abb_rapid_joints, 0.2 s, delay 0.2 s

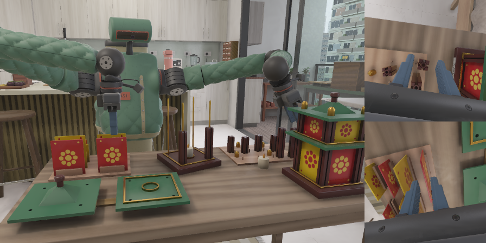R joints 115 40 -108 116 -74 81 -14, 666 -102 908, 0 0 -100, 100 -6 0, 20. L joints 126 68 -124 111 78 -98 -62, 705 546 913, 7 45 -89, 99 -16 0, 39. Torso joints 461. Camera 1490 -108 1115, -94 26 -22, 27 96 1
T_ROB_R: MoveAbsJ [114.9,40.1,-107.6,116.5,-73.8,80.7,-14.5], vmax, fine, tool0;
T_ROB_R: g_MoveTo 20.0;
T_ROB_L: MoveAbsJ [126.4,68.0,-124.2,111.0,78.2,-98.4,-61.7], vmax, fine, tool0;
T_ROB_L: g_MoveTo 38.6;
Set_torso [460.7];

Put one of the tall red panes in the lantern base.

T_ROB_R: MoveAbsJ [114.7,40.2,-107.7,116.6,-74.0,80.6,-14.5], vmax, fine, tool0;
T_ROB_L: MoveAbsJ [126.4,67.9,-124.2,111.1,78.2,-98.5,-61.6], vmax, fine, tool0;
